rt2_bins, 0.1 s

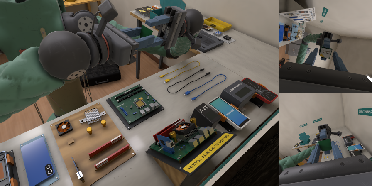R 604 339 379, -36 93 -13, 93 35 -9, 37. L 598 357 378, 36 -93 13, 4 15 99, 50. Camera 975 165 583, -64 29 -71, 39 92 3

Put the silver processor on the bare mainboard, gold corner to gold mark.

0 128 128 128 128 128 128 177 128 128 128 128 128 128 177
